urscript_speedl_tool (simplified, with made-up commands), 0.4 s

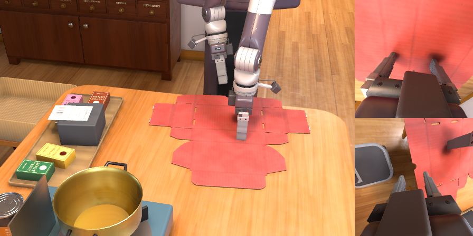R 150 732 1326, 16 92 -35, -12 -33 -94, 50. L 191 774 1107, 0 100 0, 14 0 99, 94. Base. Camera 789, 0 56 83, 100 1 0

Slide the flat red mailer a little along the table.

right: speedl(in_tool([0.000, 0.000, 0.000, 0.00, 0.00, 0.00]), a=5)
right: rq_move(119)
left: speedl(in_tool([0.006, 0.038, 0.001, 0.00, 0.00, 0.09]), a=5)
left: rq_move(0)
set_base([0.000, 0.000, 0.000])
